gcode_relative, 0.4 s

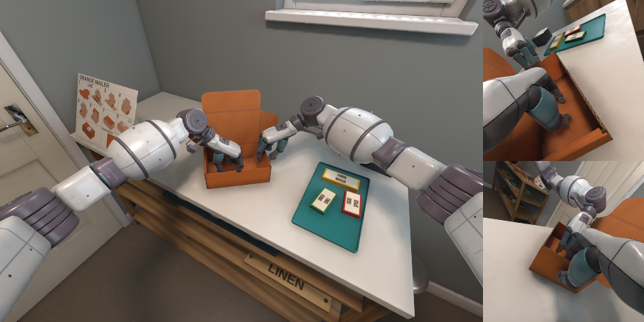R 791 -122 940, -3 27 -96, -10 96 28, 3, tips 22 43 151, 23 78 154, 9 55 79. L 761 21 903, 1 0 -100, -6 100 0, 16, tips 22 -32 153, 23 -83 154, 9 -54 91. Base. Head -2 42. Camera 190 -3 1465, 75 -3 -66, -4 -100 0

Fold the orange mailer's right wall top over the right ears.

T1 G91 G1 X0.1 Y-1.4 Z-9.2 A-0.6 B0.0 C0.0 S0.0
T1 M100 (index) 0.5 -1.1 -0.3
T2 G91 G1 X0.0 Y0.0 Z0.0 A0.0 B0.0 C0.0 S21.0
